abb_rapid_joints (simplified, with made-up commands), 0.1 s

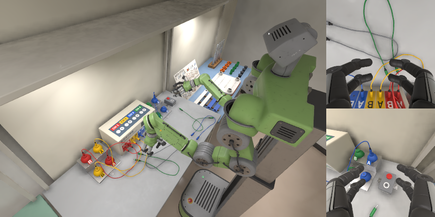R joints 24 -33 87 47 64 -75 59, 614 -264 167, 76 33 -56, 39 -92 -2, 75, tips 19 -45 146, 18 45 147, -18 45 146, -18 -46 146. L joints 8 -30 80 62 59 -146 -39, 444 248 100, 0 1 -100, 0 100 1, 33, tips 19 25 131, 18 -25 130, -18 -25 131, -18 25 130. Torso joints 710. Base. Camera 81 693 977, 41 -61 -68, -82 -58 3
T_ROB_R: MoveAbsJ [23.6,-32.6,86.8,46.9,63.7,-74.8,58.6], v10, fine, tool0;
T_ROB_R: g_MoveTo 74.5;
T_ROB_R: Set_thumb [18.6,-45.1,146.3];
T_ROB_R: Set_index [18.4,45.4,146.5];
T_ROB_R: Set_middle [-18.4,45.3,146.5];
T_ROB_R: Set_ring [-18.4,-45.6,146.5];
T_ROB_L: MoveAbsJ [7.7,-29.6,79.7,62.2,58.6,-146.4,-39.1], v10, fine, tool0;
T_ROB_L: g_MoveTo 33.1;
T_ROB_L: Set_thumb [18.7,24.5,130.7];
T_ROB_L: Set_index [18.4,-24.6,130.3];
T_ROB_L: Set_middle [-18.4,-24.7,130.6];
T_ROB_L: Set_ring [-18.4,24.8,130.5];
Set_torso [710.2];
Set_base [0.0,0.0,0.0];

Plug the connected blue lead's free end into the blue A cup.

T_ROB_R: MoveAbsJ [21.2,-30.3,82.5,47.5,67.7,-68.7,52.4], v200, fine, tool0;
T_ROB_R: g_MoveTo 53.1;
T_ROB_R: Set_thumb [18.6,-33.1,132.4];
T_ROB_R: Set_index [18.4,32.8,132.1];
T_ROB_R: Set_middle [-18.4,32.7,132.0];
T_ROB_R: Set_ring [-18.4,-33.0,132.0];
T_ROB_L: g_MoveTo 33.3;
T_ROB_L: Set_thumb [18.7,24.8,131.2];
T_ROB_L: Set_index [18.4,-25.0,130.3];
T_ROB_L: Set_middle [-18.4,-25.3,130.6];
T_ROB_L: Set_ring [-18.4,25.3,130.4];
